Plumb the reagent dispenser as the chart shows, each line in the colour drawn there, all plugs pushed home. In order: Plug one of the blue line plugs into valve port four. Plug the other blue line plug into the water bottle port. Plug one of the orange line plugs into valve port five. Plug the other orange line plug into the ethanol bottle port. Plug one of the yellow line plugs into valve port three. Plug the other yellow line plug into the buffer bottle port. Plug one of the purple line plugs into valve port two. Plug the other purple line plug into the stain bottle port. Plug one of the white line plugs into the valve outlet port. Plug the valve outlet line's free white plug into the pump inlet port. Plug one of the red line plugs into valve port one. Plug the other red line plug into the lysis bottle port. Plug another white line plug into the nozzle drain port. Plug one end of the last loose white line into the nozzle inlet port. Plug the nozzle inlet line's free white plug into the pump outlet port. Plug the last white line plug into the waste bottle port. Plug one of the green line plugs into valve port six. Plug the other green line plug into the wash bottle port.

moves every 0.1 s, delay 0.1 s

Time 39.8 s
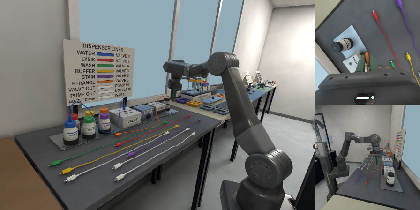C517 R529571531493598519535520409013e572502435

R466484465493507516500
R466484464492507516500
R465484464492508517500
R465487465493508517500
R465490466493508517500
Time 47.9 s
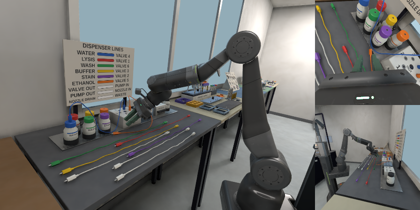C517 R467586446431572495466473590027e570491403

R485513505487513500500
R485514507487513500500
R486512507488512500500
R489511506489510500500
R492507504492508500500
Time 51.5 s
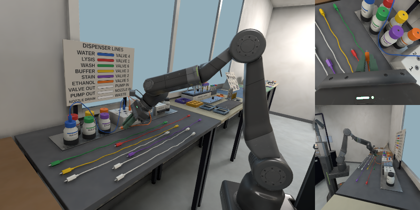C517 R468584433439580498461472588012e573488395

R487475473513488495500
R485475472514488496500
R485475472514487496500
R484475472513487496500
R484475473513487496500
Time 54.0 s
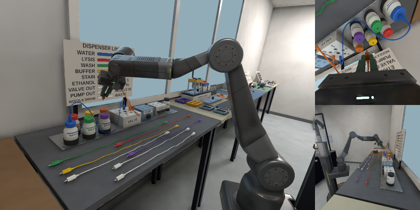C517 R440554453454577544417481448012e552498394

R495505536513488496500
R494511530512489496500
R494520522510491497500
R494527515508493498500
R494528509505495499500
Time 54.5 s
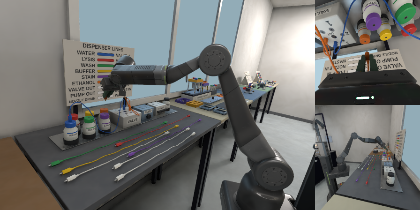C517 R437563468451571550428498431012e547502400

R494524507
R496516506
R497508503
R499502501501500500500
R500500500
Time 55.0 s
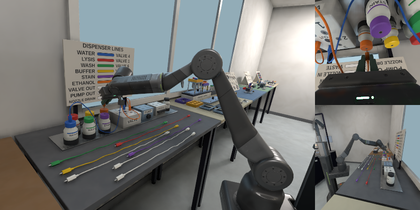C517 R435570471450571550429500429012e544506403

R500500500500500500500
hold
hold
hold
hold
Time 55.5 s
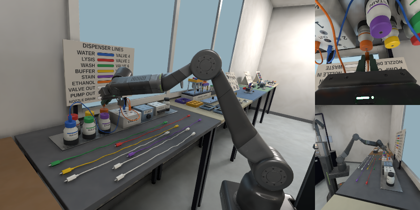C517 R434571471450571550429500429012e544506403

hold
hold
hold
R502500499500500502500
R502503499500500503500
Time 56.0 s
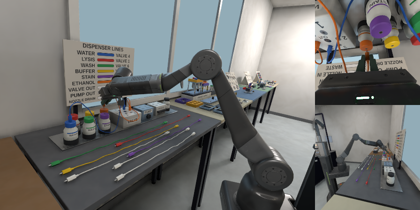C517 R434571471450570550429500429012e544506403

R502505500500500503500
R501508500
R501510500500500500500
R500511500499500499500
R500513500498500498500
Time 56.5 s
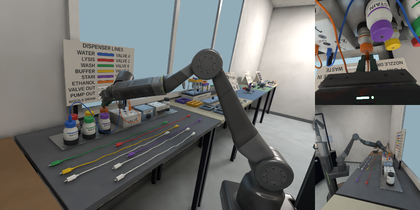C517 R435574471447568551429498429012e544506403

R500514500
hold
hold
R500506499499500499500
R501501499500500500510
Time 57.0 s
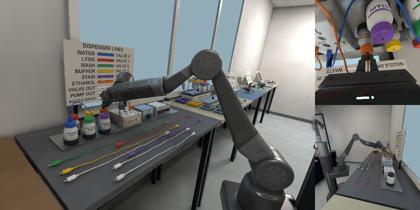C517 R435574471447568551429498429012e544506403

hold
hold
hold
R501497499
R504493497
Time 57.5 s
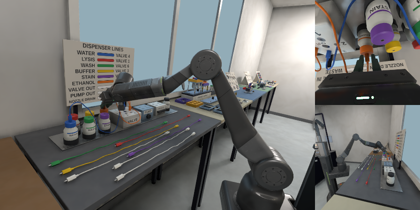C517 R435575471447568551429498429022e544506403

R508490493500499499500
R514484488500497496500
R518478484501496494500
R522474480501494491500
R525473479501492488500
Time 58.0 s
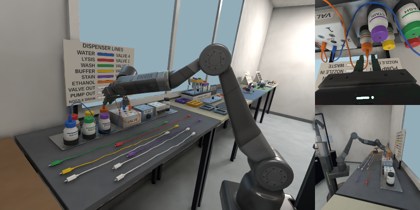C517 R442566464450572548434504425022e551499399

R526473480500490486500
R527477483500490485500
R529485489501490485500
R533493495501489485500
R536500502501489484500
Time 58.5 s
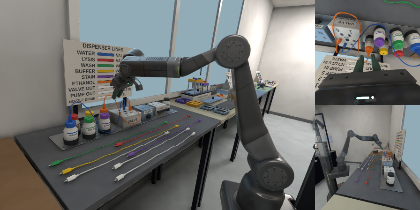C517 R455556456461583541450519415022e559494395

R537505507501490484500
R537507508501490484500
R538507508501489485500
R538507508500489485500
R538508508501490484500
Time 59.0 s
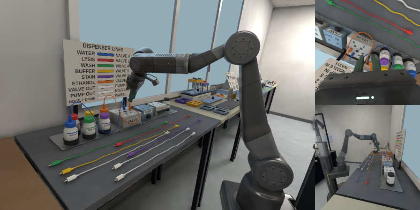C517 R477560460480592535478531407022e568490396

R537507508501490484500
R537507507501490485500
R537507508501490485500
R537508509501490484500
R535510511501489484500
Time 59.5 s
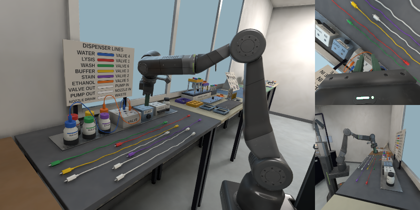C517 R494564463498594534503534406022e572489397

R534512513501489485500
R532514516501490485500
R530515517501490485500
R530516518501489484500
R530516518501489484500
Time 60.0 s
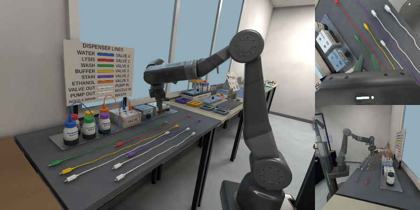C517 R513572472520591537534529410022e572489400

R530516518502490485500
R529516518502490485500
R530516518501489485500
R529516518501489485500
R526518517501490485500
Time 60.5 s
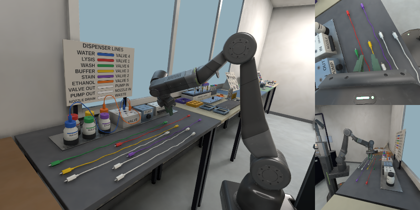C517 R529581482536582543558517420022e570491405

R522521515501490485500
R517524512501490486500
R513523509501491488500
R507518506501493491500
R504512503501496494500
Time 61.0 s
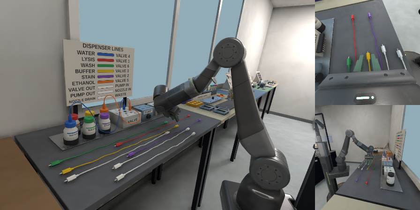C517 R537593488547572551572501431022e564495411

R502505501
hold
R501499499
hold
R501500499
R502504500
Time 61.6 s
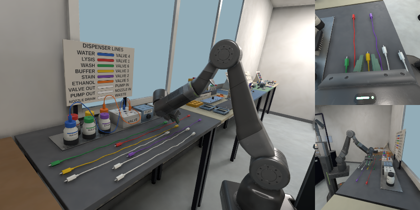C517 R537595488548571552573500432022e563496411

R503508502500499500500
R504513503
R505516504
R504513503
R502508501
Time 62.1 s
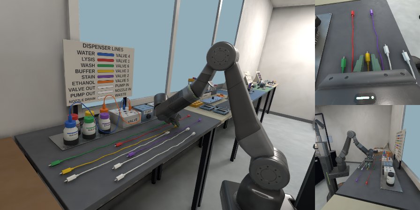C517 R539601490548571552574500432022e561498414

hold
hold
R501499499500500500478
hold
hold
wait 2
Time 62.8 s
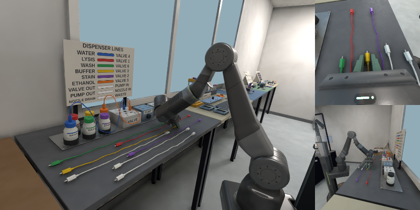C517 R539602490548571552574500432022e560499415

hold
R501498499
R501495499500500501500
R501490499500501502500
R501482500499503505500
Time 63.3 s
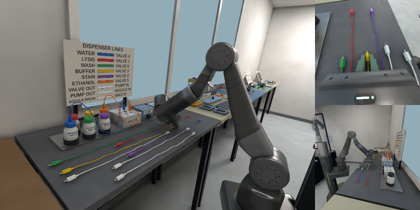C517 R539600490547571552573501432013e561498414

R500475500498505509500
R496470499498508512500
R492470499497509514500
R485474499496509515500
R479477499496510516500
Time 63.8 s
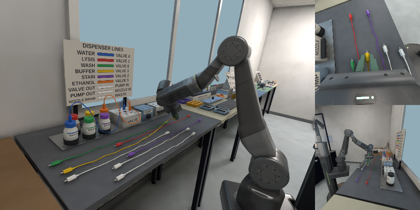C517 R535586490536583543562513423013e571492410

R474480499496510516500
R472481500497509516500
R471482500497509516500
R471483499496510516500
R472483499496510516500
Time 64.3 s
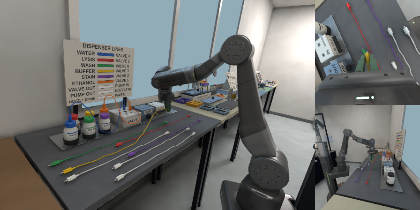C517 R520577491517593532541523412013e571492410

R472483499497509516500
R472482499497509516500
R471482499496510517500
R471482499496510517500
R472482499496509516500
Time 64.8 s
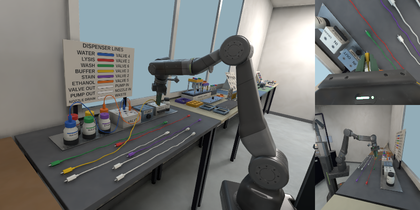C517 R504568491493596526517527405013e571492411

R472483499497509516500
R472484499497510516500
R471487496496510516500
R471492493496509516500
R471499490497509517500
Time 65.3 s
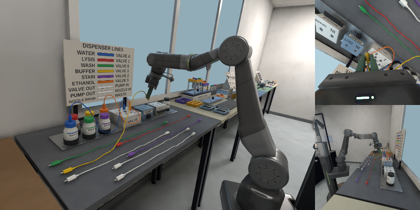C517 R488561490470592524492522403013e570493411

R472505487497509517500
R472508486496509516500
R472509486496509516500
R472512488497509516500
R472515492497509515500
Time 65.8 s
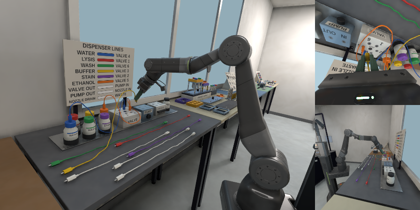C517 R473566484448581526470511405013e569492408

R472519499497508514500
R473522504497507512500
R473520508498505509500
R474515509499504507500
R478509509
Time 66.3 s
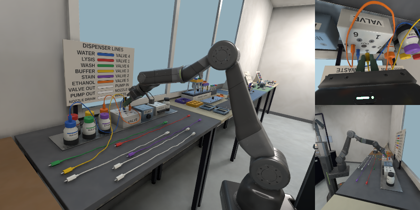C517 R459576487437572529459501409013e561497412

R482504508
R488501505
R493500502
hold
hold
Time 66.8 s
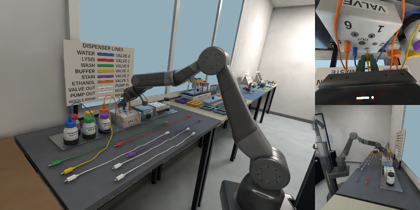C517 R451578490436571530458500409013e554502415

hold
hold
hold
hold
R501501500
R501503500
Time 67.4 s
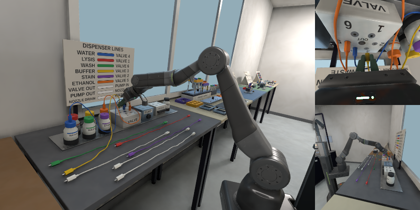C517 R451578490436571530458500409013e554502415

R501506500
R502508499
R501511499499500499500
R501512499499500498500
R501513499
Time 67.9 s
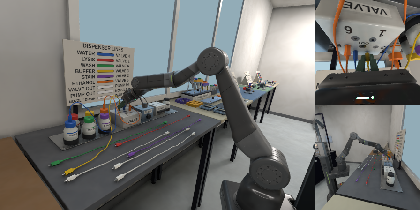C517 R452581491436570530458500409013e553503416

R500514499499500497500
R500512499
hold
hold
R501506499499500499500
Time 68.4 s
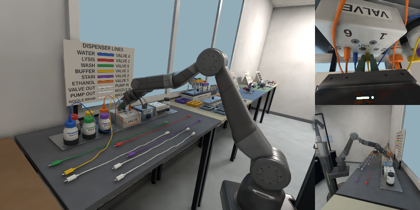C517 R452582491436571530458501409013e552504416

R501501499499500500510
R501500499
R501500499500500499500
hold
hold
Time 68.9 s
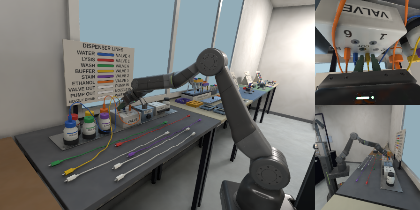C517 R452583491436570530457500409023e553504416

hold
R502498499
R504495497
R509490495499501500500
R517483492497502499500
R524476490494504498500
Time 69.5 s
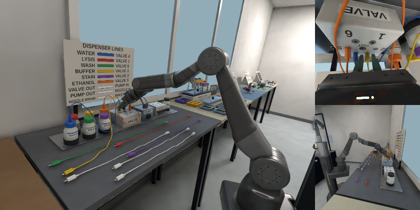C517 R453581490436571530457500410023e555502415

R529471487491507498500
R532470484489509497500
R530472480487510496500
R524477476486511495500
R514486469485512495500
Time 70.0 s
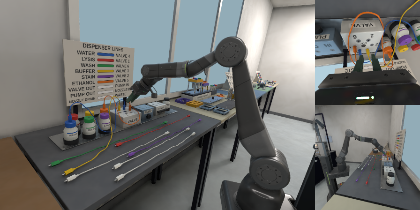C517 R469566481444579524444485419023e569492407

R506493463485512495500
R500498458486512495500
R497500456486511496500
R496501455485511496500
R496501455485511496500
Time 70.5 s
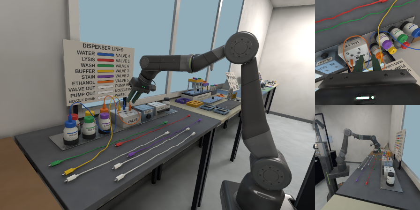C517 R470564460454588513426470439023e570490400

R496501455485511496500
R496501455485512496500
R496501456485512495500
R496502456485511495500
R495503456485511496500
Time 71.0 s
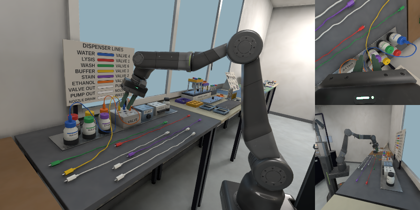C517 R466565437462593497413463467023e568490395

R494504457486511496500
R491506458486511496500
R487509460485511496500
R484512462485512496500
R482514464485512496500
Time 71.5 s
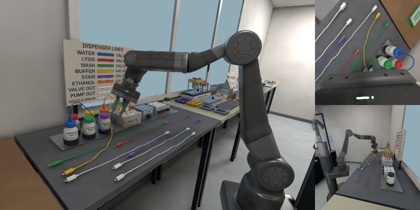C517 R460568414466592479406465496023e563492392

R481514464485511496500
R481515464485511496500
R481515464485511496500
R481515464485512496500
R481515464486512496500
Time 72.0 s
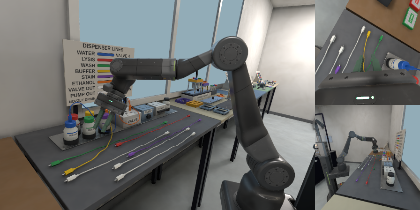C517 R449577395467586462406475525023e552498391

R481515464486511496500
R482517467485511497500
R484521471485512497500
R487523477486511496500
R491524483488509497500
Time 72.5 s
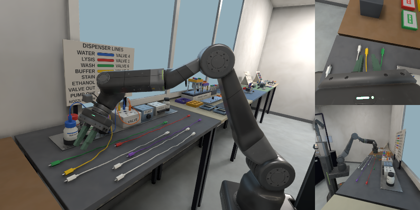C517 R438587378462576447413491549023e543504389

R495520490491507498500
R498513495495505499500
R499505499
R501501500499500500500
hold
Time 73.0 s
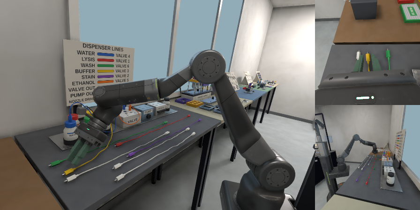C517 R435595374459571443418499558023e540507389

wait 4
R501499501
hold
hold
hold
R500504499
R499509498
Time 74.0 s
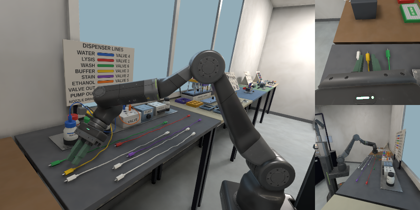C517 R435595374459571442418500557023e539507389

R498514496
R498515496
R499512497
R500507498
hold
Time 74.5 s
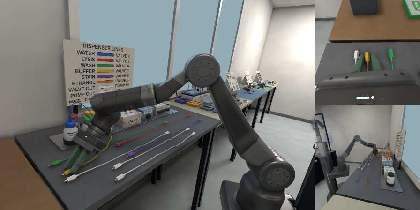C517 R434602373459571442418500557023e536510389

R501500500
R501499500500500500476
hold
hold
hold
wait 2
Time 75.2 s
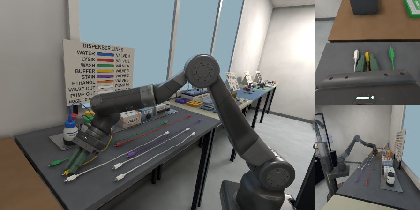C517 R434602373460571442418500557013e536510389

hold
R501495500501500500500
R501490500502499500500
R501481500505497501500
R501474501508494501500
R500468505512492502500
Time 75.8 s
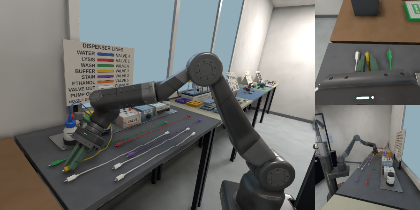C517 R434595373462575446416495553013e538508387

R499467510515491502500
R498470516516490502500
R497473521516490502500
R496476525516490502500
R496477527516490502500
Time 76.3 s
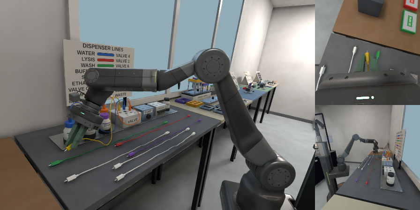C517 R433581381467586461409482536013e541506385

R496478528516490501500
R495478528516490501500
R495477527516489502500
R496477527516489502500
R496478528516490502500
